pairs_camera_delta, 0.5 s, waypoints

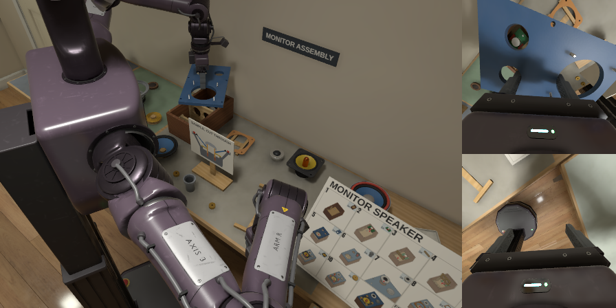R 77 285 825, -2 70 71, 45 64 -62, 110. L -110 -286 1270, -2 70 71, 13 71 -69, 73. Base. Camera 979, 2 -70 -71

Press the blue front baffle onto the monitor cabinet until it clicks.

R: position x=-1 y=+0 z=+0 | L: position x=-76 y=+25 z=+122 rotation rx=-0.9 ry=+21.9 rz=+22.2 grip=-12 | base forward=+0 left=+0 turn_left=+0.0
